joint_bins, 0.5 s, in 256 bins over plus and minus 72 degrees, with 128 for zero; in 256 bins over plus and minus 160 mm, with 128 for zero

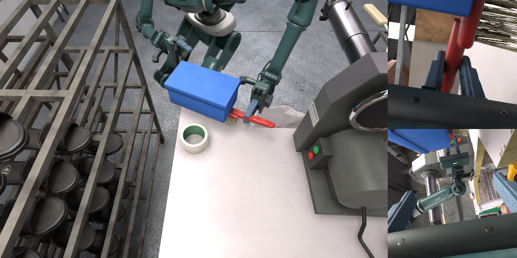R joints 21 3 -67 107 -118 27 -127, 256 255 102, -1 100 0, 0 0 -100, 110. L joints 20 114 -93 114 -74 -71 -99, 299 601 101, 96 28 -4, -6 6 -100, 22. Torso joints 271. Camera 710 829 730, -33 -43 -84, -74 67 -4

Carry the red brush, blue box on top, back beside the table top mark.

128 128 128 128 128 128 128 255 131 136 140 128 141 142 129 0 128
